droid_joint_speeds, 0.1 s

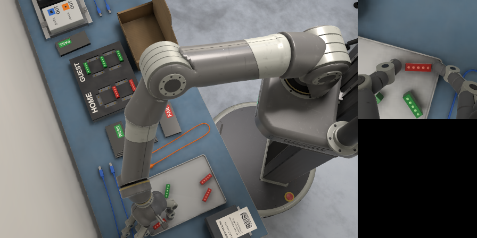R joints -24 72 26 92 -10 27 -21, 365 461 32, -30 28 -91, 63 77 3, 55, tips 0 -40 176, 30 125 157, 0 38 178, -30 125 157. Torso joints 943. Camera 285 505 1365, 8 -30 -95, -97 -25 0

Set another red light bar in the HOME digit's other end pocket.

[0.00, 0.00, 0.00, 0.00, 0.00, 0.00, 0.00, 0.70, 0.000, 0.010, 0.000, 0.000, 0.000, 0.000, 0.000, 0.000, 0.000, 0.000, 0.000, 0.000, 0.000]
